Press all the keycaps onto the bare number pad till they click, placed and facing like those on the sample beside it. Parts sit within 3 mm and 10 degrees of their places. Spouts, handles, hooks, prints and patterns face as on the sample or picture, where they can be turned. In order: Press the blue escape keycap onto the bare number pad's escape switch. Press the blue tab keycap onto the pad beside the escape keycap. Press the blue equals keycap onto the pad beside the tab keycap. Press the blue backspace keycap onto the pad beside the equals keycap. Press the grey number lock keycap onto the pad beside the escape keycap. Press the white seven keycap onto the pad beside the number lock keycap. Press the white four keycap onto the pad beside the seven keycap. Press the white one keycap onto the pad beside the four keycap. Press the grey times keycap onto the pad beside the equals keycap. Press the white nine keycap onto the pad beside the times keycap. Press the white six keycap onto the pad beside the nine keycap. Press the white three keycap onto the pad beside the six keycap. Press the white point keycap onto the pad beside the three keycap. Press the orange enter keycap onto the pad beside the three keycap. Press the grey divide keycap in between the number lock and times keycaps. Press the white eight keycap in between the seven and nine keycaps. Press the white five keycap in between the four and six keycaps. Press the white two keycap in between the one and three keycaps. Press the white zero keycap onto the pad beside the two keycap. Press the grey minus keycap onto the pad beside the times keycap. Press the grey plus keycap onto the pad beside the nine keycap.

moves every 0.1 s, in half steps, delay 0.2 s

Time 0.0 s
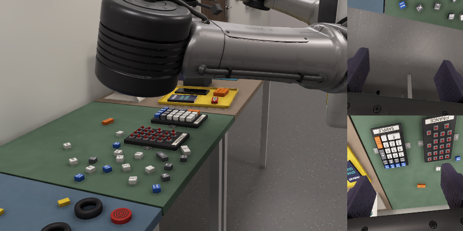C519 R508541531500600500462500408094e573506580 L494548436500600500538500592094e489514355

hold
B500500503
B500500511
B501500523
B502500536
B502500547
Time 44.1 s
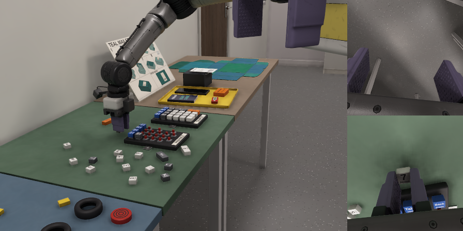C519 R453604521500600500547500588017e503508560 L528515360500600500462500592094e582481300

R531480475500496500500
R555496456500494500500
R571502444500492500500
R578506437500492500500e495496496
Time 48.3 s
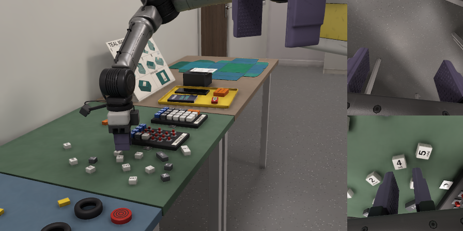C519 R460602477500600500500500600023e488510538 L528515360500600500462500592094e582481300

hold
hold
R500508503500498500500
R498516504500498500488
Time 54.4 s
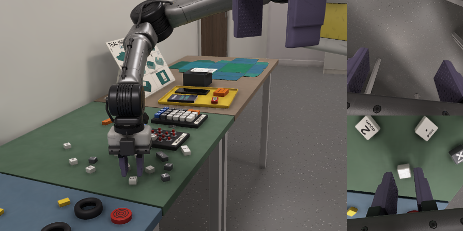C519 R470605445500600500600500495026e482521517 L528515360500600500462500592094e582481300

hold
R500500500
hold
R500508500
R498516501500500500485
hold
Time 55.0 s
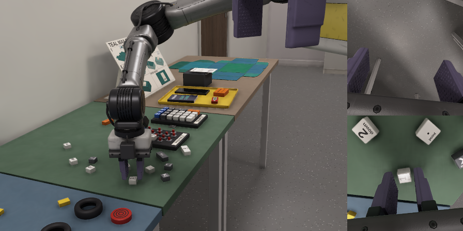C519 R470607445500600500600500496026e483523517 L528515360500600500462500592094e582481300

hold
R500500500
hold
hold
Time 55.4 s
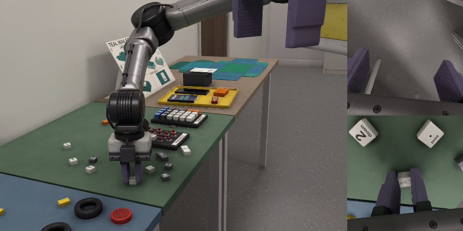C519 R470609446500600500600500496018e483524517 L528515360500600500462500592094e582481300

R500498500500500500493
R500484500
R501466502
R503448510
R505440524500504500500
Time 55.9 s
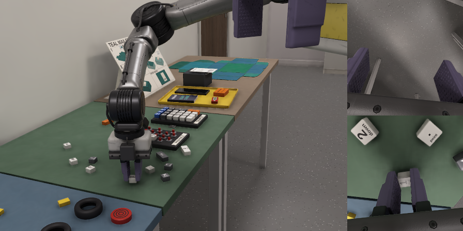C519 R470607446500600500600500496017e483523517 L528515360500600500462500592094e582481300

R512454555500512500500e510466562
R522474585500516500500e522472582
R529490609500520497500e538482601
R532498620500522497500e550484607
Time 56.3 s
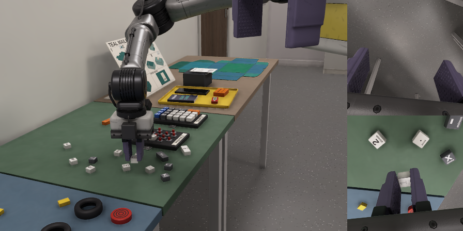C519 R472596453499600500600501490017e483517525 L528515360500600500462500592094e582481300

R533506624500524500500e558480608
R531510623500524500500
R531512618500522500500
R528512608502520499500
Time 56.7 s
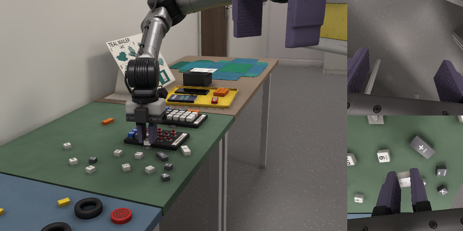C519 R479596478500600500597500475017e493513546 L528516360500600500462500592094e582481300

R521510581500516500500
R513506549500510500500
R506502523500504500500
hold
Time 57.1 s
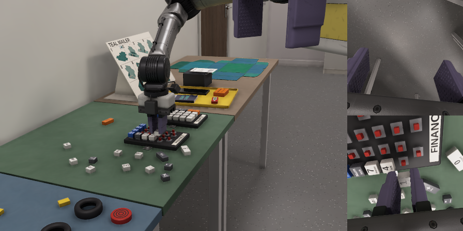C519 R484598498500600500593500462017e506510563 L528516360500600500462500592094e582481300

hold
hold
R500512500
R500522500
R502526499
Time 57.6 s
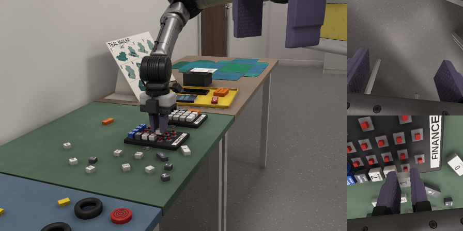C519 R485599500500600500592500461017e509509565 L528515360500600500462500592094e582481300

R500520497
R503514500
R506508501
hold
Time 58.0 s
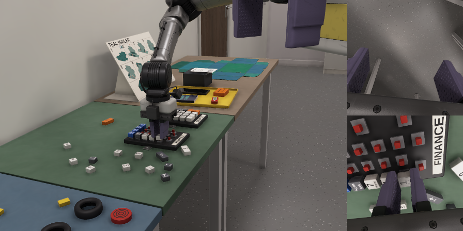C519 R485603499500600500592500461017e507511563 L528515360500600500462500592094e582481300

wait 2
R503504500500502497510
R500502500500502497509
R498502501
R498502501500500500500
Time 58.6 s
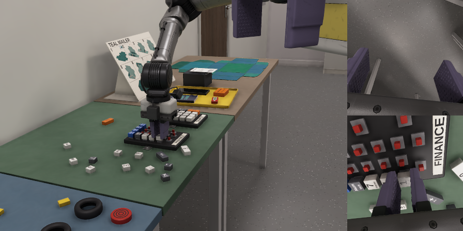C519 R485603499499600500592501461017e507511563 L528515360500600500462500592094e582481300

R498496501
R497490502500500500482
R497488502
hold
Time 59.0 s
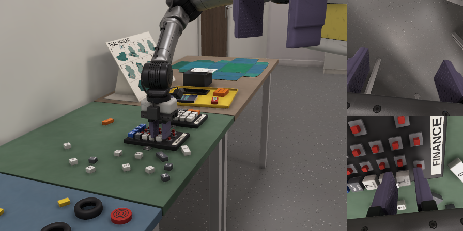C519 R485603499500600500592500461026e507511563 L528516360500600500462500592094e582481300

hold
R500502497
R500508500
R503516500
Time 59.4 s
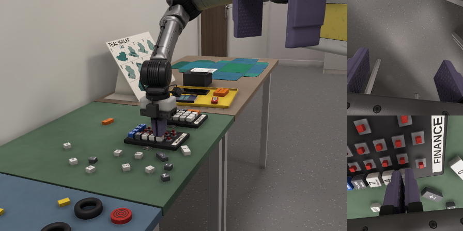C519 R485602500500600500592500461005e508511564 L528515360500600500462500592094e582481300

R506526501
R509530499
R510530497
hold
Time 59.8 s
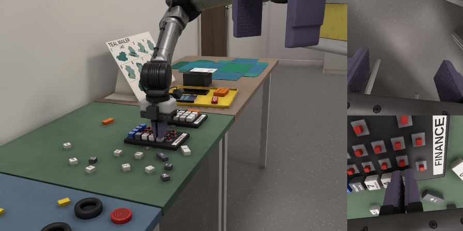C519 R485603500500600500592500461005e507512563 L528515360500600500462500592094e582481300

hold
hold
R504514499
R502496499502500499521
R501486494500498500500
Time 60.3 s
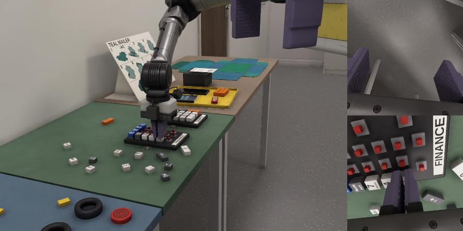C519 R485603500499600500592500461005e507512563 L527516361500600500462500592094e582482300

R501478487500494500500
R500474463500482500500e479492481
R507476431500468500500
R513482397500452500500
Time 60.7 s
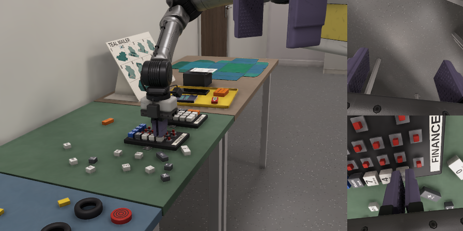C519 R485601498500600500593500462010e508511564 L528515360500600500462500592094e582482300

R514490379500442500500
R514498369500440500500e428522396
R514506369500440500500e432522384
R516514375500442500500e442522382
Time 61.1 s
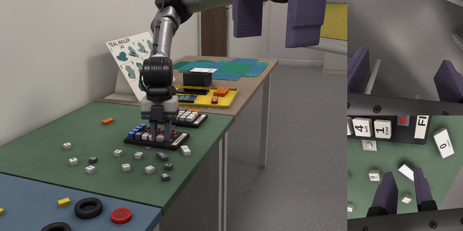C519 R487597480500600500600500493026e497513552 L528515360500600500462500592094e582481300

R516518388499446498500
R511526416500458500500
R506532447500474500500
R504534475500488500500
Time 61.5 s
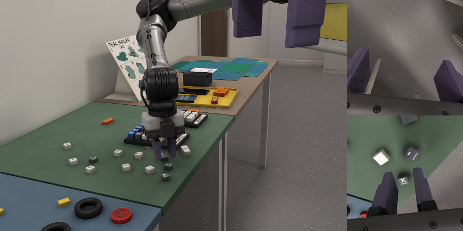C519 R489599457500600500596500529026e485518528 L528515360500600500462500592094e582481300

R503530493
R500518500
hold
R498500501
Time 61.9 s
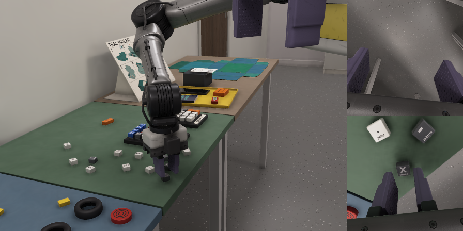C519 R491605446500600501589500545026e483523519 L528515360500600500462500592094e582481300

hold
hold
hold
R500508500498504501500
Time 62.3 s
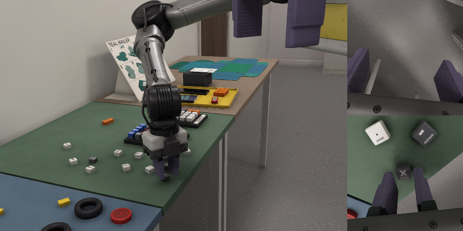C519 R491607447500600500589500545026e483523519 L528515360500600500462500592094e582481300

R498516501498508501486
hold
hold
R499500498
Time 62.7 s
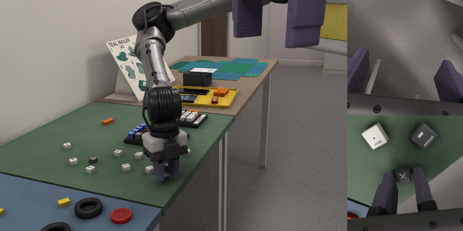C519 R491608447500600500590501543026e484524519 L528515360500600500462500592094e582481300

hold
hold
R501498502500502500493
R500484500
R498468501500500500500
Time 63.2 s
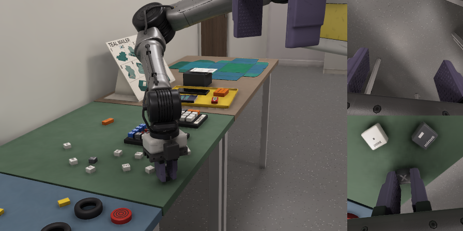C519 R490609447499600500591501542017e484524519 L528515360500600500462500592094e582481300

R497450510500496500500
R494442526502492499500
R488454558502482499500e508454559
R478474590500474500500e521456581
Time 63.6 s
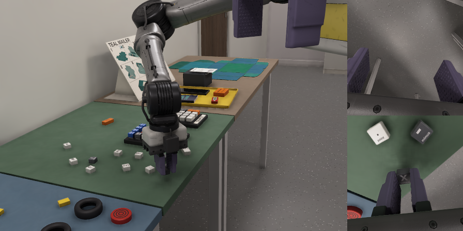C519 R490603447499600500591501542017e483521521 L528515360500600500462500592094e582481300

R473488613500466500500
R471494624500462500500
R469500628500460500500
R470504630502460499500
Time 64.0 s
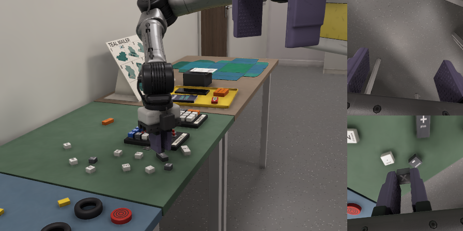C519 R487596461500600500584501554017e487512537 L528515360500600500462500592094e582481300

R468508631502460499500
R469510628500460500500
R470510623500462500500
R473510613501466502500
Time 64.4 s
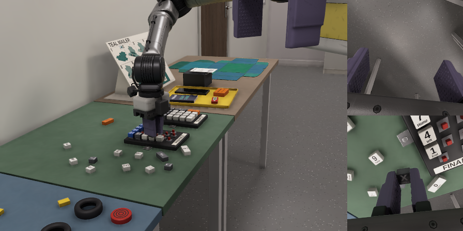C519 R481596487500600500565500576017e500507557 L528515360500600500462500592094e582481300

R479508584501474502500
R487506554500482500500
R493502525500490500500
hold
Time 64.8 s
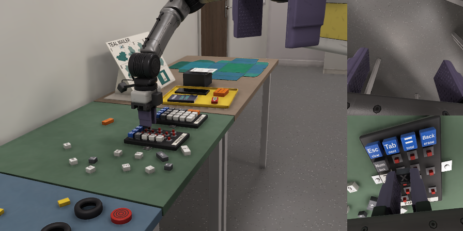C519 R475598514500600500543500590017e512504569 L528515360500600500462500592094e582481300

hold
hold
hold
R499512498e490498493
R499522498
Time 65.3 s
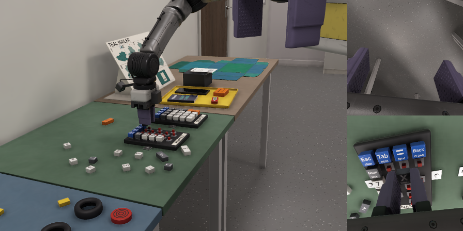C519 R474599517500600500539500592017e514504570 L528515360500600500462500592094e582481300

R499524498
R501522502
R504516499
R506516498
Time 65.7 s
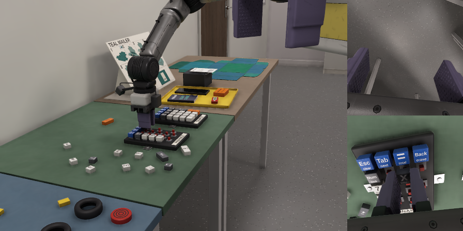C519 R474602517500600500539500592017e511504568 L528515360500600500462500592094e582481300

R509520499
R509530499
R510532497
hold
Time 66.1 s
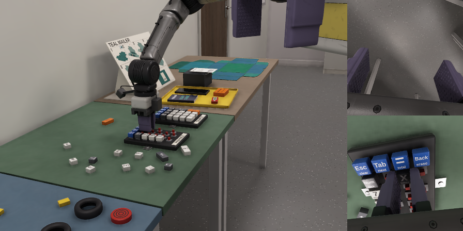C519 R474604517499600500539500592017e511505567 L528515360500600500462500592094e582481300

hold
hold
R506516498
R502506499500500497510
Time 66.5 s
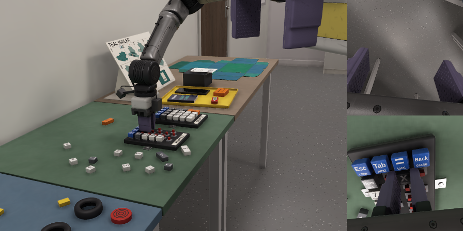C519 R474604517499600500539500592017e511505567 L527516361500600500462500592094e582481300

R500502500499500498509
hold
hold
hold
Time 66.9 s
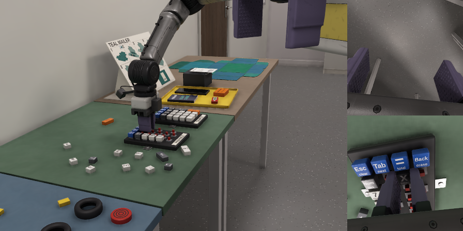C519 R474604517499600500539500592017e511505567 L528516360500600500462500592094e582482300

hold
R500500500
R500490500
R500478500
R500470493
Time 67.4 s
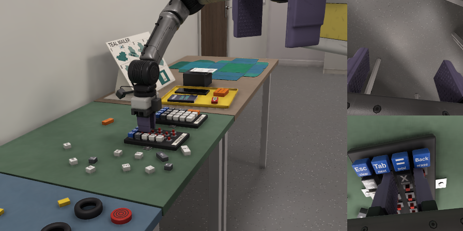C519 R474604517500600500539500592026e511505567 L528515360500600500462500592094e582481300

R499472481
R497480455500498500500
R496488426500494500500
R496498402500492500500e438508441
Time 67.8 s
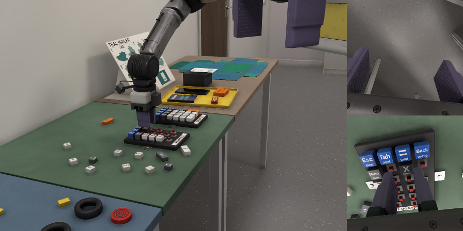C519 R474599515500600500539500592026e512504569 L528515360500600500462500592094e582481300

R495506390500494500500e431512429
R495510390500494500500e432512423
R497516399500494500500
R498524425
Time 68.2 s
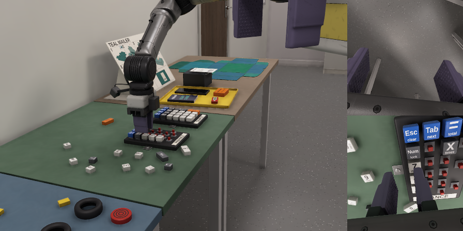C519 R473598497500600500535500594026e501506558 L528515360500600500462500592094e582481300

R498530452500498500500
R500532480
R501528494
R500518500
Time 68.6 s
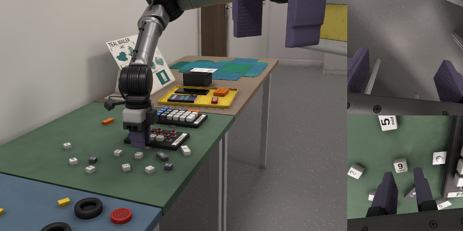C519 R472602481500600500533500595026e491510545 L528515360500600500462500592094e582482300

hold
hold
hold
R500508503500498500500
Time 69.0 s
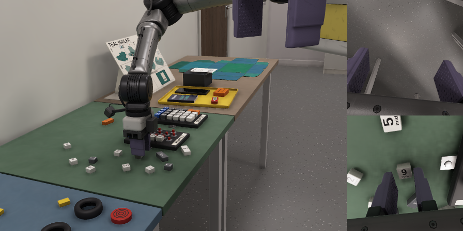C519 R472607480500600500532500595026e491512543 L528515360500600500462500592094e582482300

R498516504500496500485
hold
R498504501
hold
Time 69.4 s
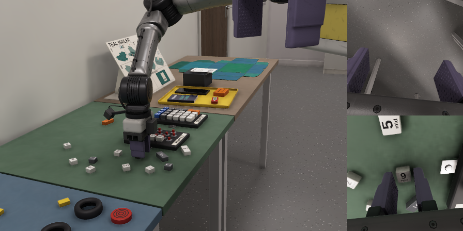C519 R472609480500600500531500595026e491512543 L528515360500600500462500592094e582482300

hold
hold
R500498500500500500493
R500484500
R500468500
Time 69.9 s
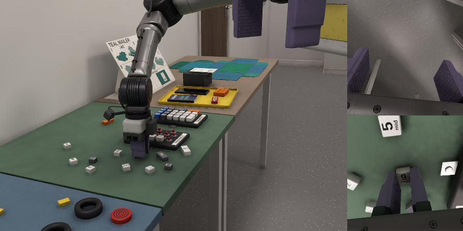C519 R472609480500600500531500595017e491513543 L528515360500600500462500592094e582482300

R501450509
R505442521500502500500
R511456546500504500500
R516478570500506500500
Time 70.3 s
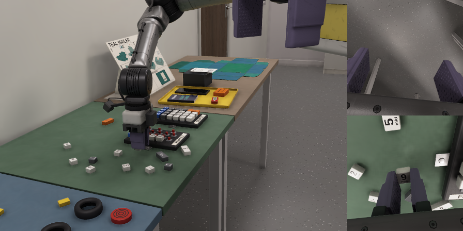C519 R472601481499600500531500595017e492510545 L528515360500600500462500592094e582482300

R521496591500506497500e552484566
R521502598500508497500e559482568
R521508598500508500500
R520510589501506502500
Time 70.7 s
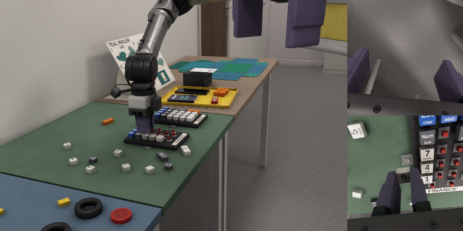C519 R476597497500600500534500594017e500505557 L528515360500600500462500592094e582482300

R517510569500504500500
R510506542500504500500
R504502519
hold
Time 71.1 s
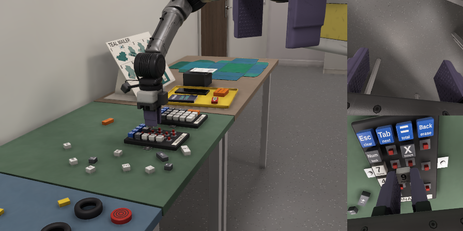C519 R479598513500600499538501592017e512504569 L528516360500600500462500592094e582481300

hold
hold
R500512500
R500522500
R502526499
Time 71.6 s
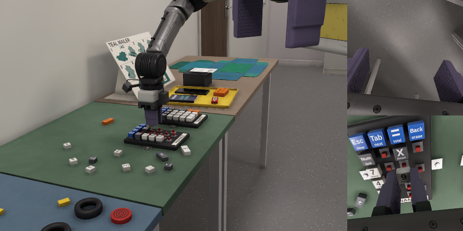C519 R480598514500600500539500592017e514503570 L528515360500600500462500592094e582481300

R500520497
R504516499
R507514500
R509522499
